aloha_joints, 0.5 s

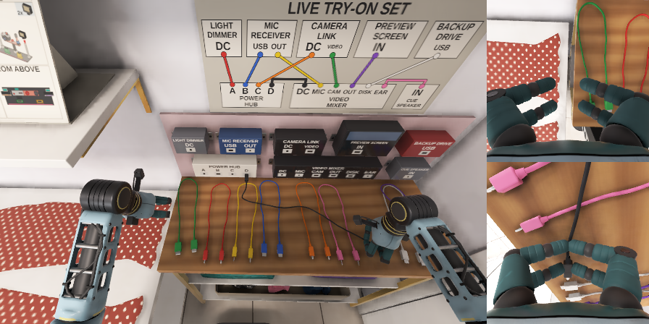R joints -10 38 2 103 37 -92 27, 368 -394 13, 0 -2 -100, 94 -35 0, 0, tips 19 -5 109, 19 7 109, -19 11 108, -19 -11 108. L joints -5 12 2 124 11 -97 95, 437 270 107, 37 0 -93, 0 -100 0, 28, tips 19 22 109, 19 -22 109, -19 -22 109, -19 22 109. Torso joints 833. Base. Head 0 49. Camera 130 -1 671, 66 0 -75, 0 -100 0
[-0.094, 0.201, 0.030, 2.168, 0.192, -1.687, 1.662, 0.25, 0.019, 0.022, 0.109, 0.019, -0.022, 0.109, -0.019, -0.022, 0.109, -0.019, 0.022, 0.109, -0.167, 0.665, 0.039, 1.801, 0.645, -1.612, 0.472, 0.00, 0.019, -0.005, 0.109, 0.019, 0.007, 0.109, -0.019, 0.011, 0.108, -0.019, -0.011, 0.108, 0.833, 0.000, 0.000, 0.000, 0.001, 0.848]

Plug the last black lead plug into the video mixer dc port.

[-0.094, 0.201, 0.030, 2.168, 0.192, -1.686, 1.662, 0.25, 0.019, 0.022, 0.109, 0.019, -0.022, 0.109, -0.019, -0.022, 0.109, -0.019, 0.022, 0.109, 0.012, 0.705, -0.206, 1.948, 0.672, -1.737, 0.236, 0.00, 0.019, 0.005, 0.100, 0.019, -0.008, 0.096, -0.019, -0.003, 0.097, -0.019, 0.003, 0.097, 0.833, 0.000, 0.000, 0.000, 0.001, 0.848]
